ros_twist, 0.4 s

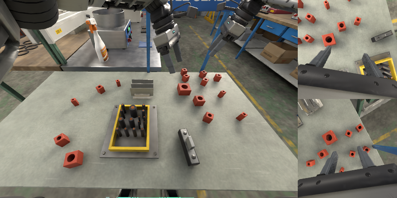R 612 -296 204, 10 33 -94, 95 -30 0, 53. L 487 -105 207, -22 -42 -88, -89 46 0, 83. Base. Head 0 49. Camera 118 0 420, 66 0 -75, 0 -100 0

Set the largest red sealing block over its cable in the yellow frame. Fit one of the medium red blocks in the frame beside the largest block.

right_twist: {linear: {x: 0.122, y: -0.103, z: -0.180}, angular: {x: 0.17, y: -0.12, z: -1.09}}
right_gripper: {position: 0.053}
left_twist: {linear: {x: 0.102, y: -0.149, z: -0.182}, angular: {x: -0.27, y: 0.09, z: 0.62}}
left_gripper: {position: 0.083}
cmd_vel: {linear: {x: 0.000, y: 0.000}, angular: {z: 0.000}}
head: {pan: 0.00, tilt: 0.00}
